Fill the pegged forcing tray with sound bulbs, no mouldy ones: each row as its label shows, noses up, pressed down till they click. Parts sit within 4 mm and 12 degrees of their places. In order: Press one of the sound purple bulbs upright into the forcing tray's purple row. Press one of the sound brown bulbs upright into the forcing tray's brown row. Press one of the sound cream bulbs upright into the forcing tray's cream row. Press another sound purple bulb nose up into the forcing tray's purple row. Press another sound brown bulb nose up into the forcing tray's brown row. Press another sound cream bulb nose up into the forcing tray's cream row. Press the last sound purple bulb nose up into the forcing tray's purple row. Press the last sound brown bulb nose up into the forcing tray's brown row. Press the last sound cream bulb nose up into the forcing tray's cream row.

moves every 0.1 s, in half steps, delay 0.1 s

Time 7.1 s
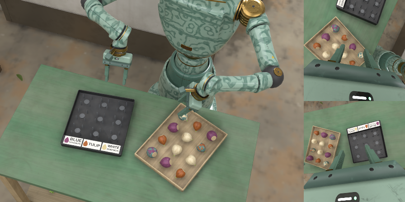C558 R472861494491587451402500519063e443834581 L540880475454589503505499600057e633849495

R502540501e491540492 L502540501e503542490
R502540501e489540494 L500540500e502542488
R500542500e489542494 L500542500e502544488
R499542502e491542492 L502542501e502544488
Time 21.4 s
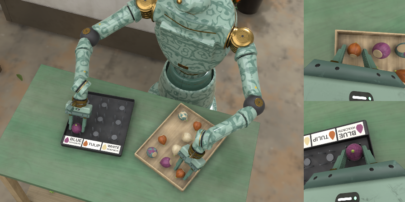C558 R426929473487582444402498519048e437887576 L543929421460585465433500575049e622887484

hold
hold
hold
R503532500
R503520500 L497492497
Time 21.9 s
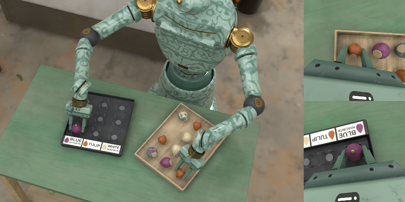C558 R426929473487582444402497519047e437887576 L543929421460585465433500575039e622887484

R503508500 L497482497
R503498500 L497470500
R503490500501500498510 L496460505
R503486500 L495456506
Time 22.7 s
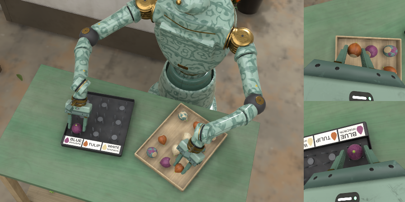C558 R427925473488583446402498519057e437884575 L541917422460585465433500575039e621881483

R502494501
hold
hold
hold
hold
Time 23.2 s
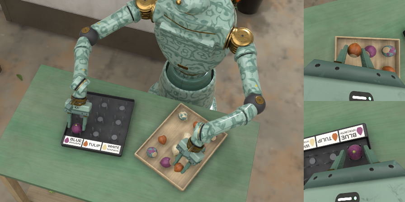C558 R427924473488583446402498519057e436883575 L540916422460585465433500575039e621881483

hold
R499500502
hold
R500500500
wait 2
R506478505 L495484506499502502500
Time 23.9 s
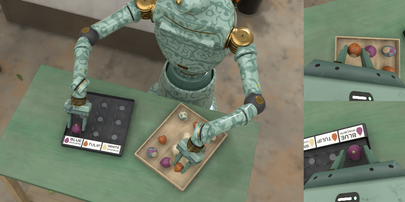C558 R426924473488584446402498519057e436884575 L540916422460585465433500575039e621881483

R515458510501500496500 L487470513499504507500
R534438509501500480500 L469458526500510516500
R555428506503500461497 L450452539498518524500
R566426502502500450500 L437450552496522530500
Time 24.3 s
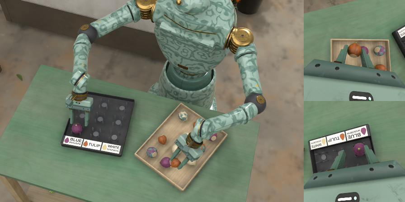C558 R432914474497585447402509519057e436880575 L535909426451581467438495578039e621880483

R572428500501498444500 L429450558498522534500
R576432495503498443500 L424450562498524534500
R579434492503498443500 L423452563498524534500
R583438490501498442500e519510474 L423456563498524534500
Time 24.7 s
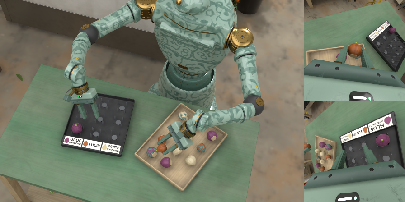C558 R450897474537578449417552519054e438876570 L517897441425563477458482589039e620886484

R584442491501498442500e519518474 L424458565497524536500
R584446489503498443500e521522474 L424458565497524536500
R585448487503500443500 L427460562498524534500
R582454484502500447500 L435464555499520530500
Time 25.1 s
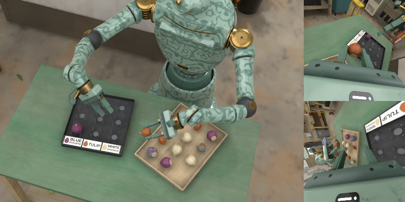C558 R469884471567555451447582520054e443880565 L500889454409540492481476595039e612894485

R575464484502498453500 L445470548498516524500
R558478485501498464500 L461478535498512519500
R541492487499500476500 L474486523498508512500
R521496494 L487492513
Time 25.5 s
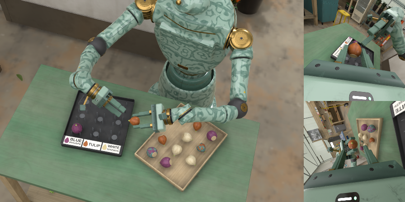C558 R481879468580536452470593520054e447885561 L491884462404528500493476597039e606897487

R508498499500500497500
R502498501
hold
hold
hold
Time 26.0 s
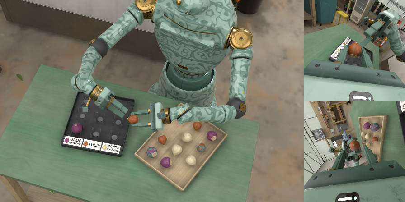C558 R483879467581534452473594520054e448887560 L490884463404527501494476597039e605898487

R507502498
R515506494
R526512487
R532514482500500503500
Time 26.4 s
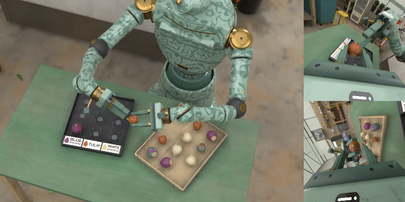C558 R485880466581534452473594520054e449888560 L490884462404527500494476597039e605898487

R532514482
R528512484
R520508491
R512504494499500502460
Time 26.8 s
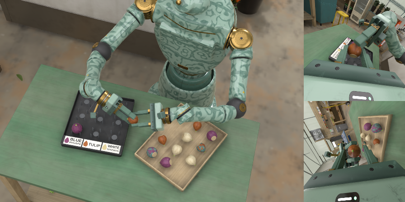C558 R492884462581535452472594520054e453889556 L490884462404527500494476597039e605898487

R507500498499500502460
R503500500500500500461
hold
L499496504500500503530
hold
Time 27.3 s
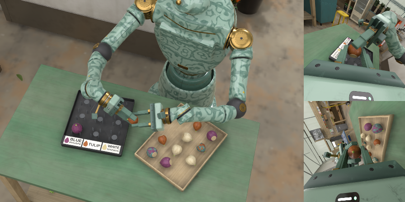C558 R492884462581535452471594520039e453889556 L490884462404527500494476597039e605898487

L500496503500502500500
hold
hold
hold
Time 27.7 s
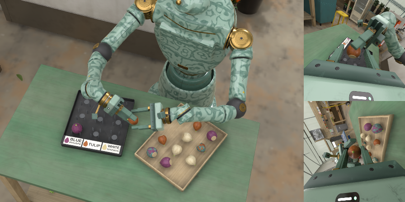C558 R492884462581535452471594520039e453889556 L490883463404527501494476597069e605897487

R496498502 L504498501
R480498502499500504500 L518498500500498500500
R463500504498500512500 L535498498500496497500
R448508507499502527500 L556504494504486485500
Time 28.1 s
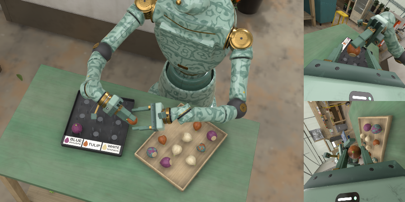C558 R490884462580536452470593520039e453888556 L492883462404527500494476597069e606898487

R436518509499502543500 L572514491509472474486e560480492
R430526513500500551500 L577522488508466468500
R430534513500500554500 L577528485509464466500
R430540513499502556500 L576534482511462465500
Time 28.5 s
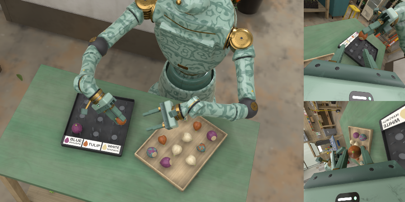C558 R477888463567556451445581519039e448880558 L506886460411543485472474593055e618894486

R435542514499502556500 L575536481510460462500
R437546514499500556500 L574540482510460462500
R437548514499500556500 L572544484509460464500
R443554513500500554500 L571548483510462462500
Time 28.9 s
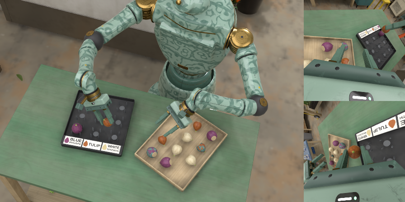C558 R461899466533580449414547518039e442876564 L525896456436568464436480575055e627884484

R449556512498500553500 L567550485510462462500
R457554512498502550500 L558552485509464466500
R467552509499502543500 L547550489508470471500e487472494
R479546506499500530500 L532544495506480479500e491476495
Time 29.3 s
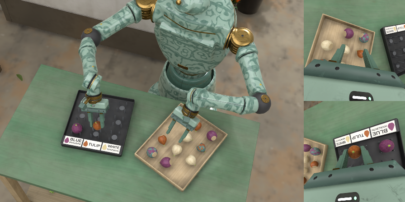C558 R451910468503586448403515519039e440877567 L537906453464582456417493555055e626879483

R491536505500500516500 L518536497502490488500e496492499
R497520503501500506500e502516501 L508520499
hold
L500500503
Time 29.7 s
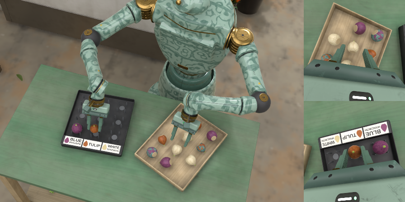C558 R448918469490585448402500519039e440880568 L542913452477586455412500547055e626877483

hold
hold
hold
R502510501497500500500 L500506500
R500522503 L498514499
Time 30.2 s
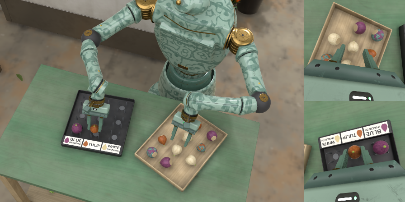C558 R448918469490585448402500519039e440880568 L541914452477586455412500547055e626877483

R500528503 L498524496500498500500
R502530501498500499500 L497530495e497506500
R502530501 L495536493e497502500
R502528501 L496540492e496508502
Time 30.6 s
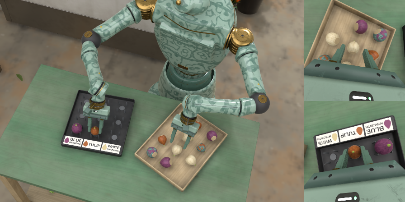C558 R448925469490584447402501519039e440884569 L541919451477586455411500546055e625879483

R500524500 L497536495
R500528500 L498528496502498501500
R500540500 L497520495
R499548502 L497514495
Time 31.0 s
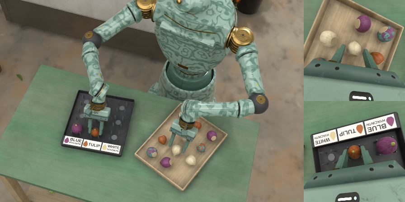C558 R448927469490583445402500519039e440886570 L540927449477587456411500545055e624882484

L497508495
R499544502
hold
L498500499500500500482
